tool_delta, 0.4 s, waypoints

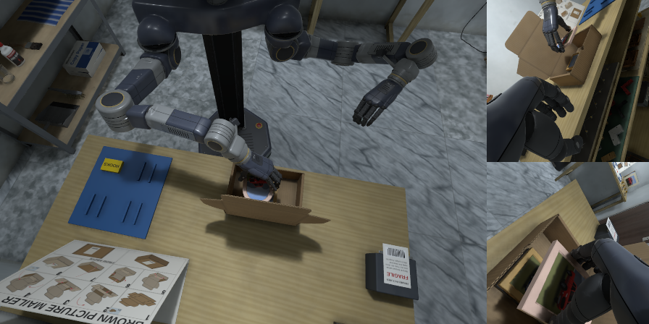R 37 741 246, -2 95 -30, 100 0 -7, 96, tips 15 -14 122, 21 102 126, 4 99 126, -12 99 122, -27 96 107. L 400 707 465, -11 95 -29, 81 25 53, 36, tips 15 -21 124, 21 -72 126, 4 -72 125, -13 -73 121, -27 -75 109. Base. Camera 1668, -2 92 39, 100 2 0

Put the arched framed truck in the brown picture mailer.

R512522560499499499489t499522505i500489503m500495500r500496500l499502499 L500499500500500500501t500500500i500500500m500500500l500501500 B500500500
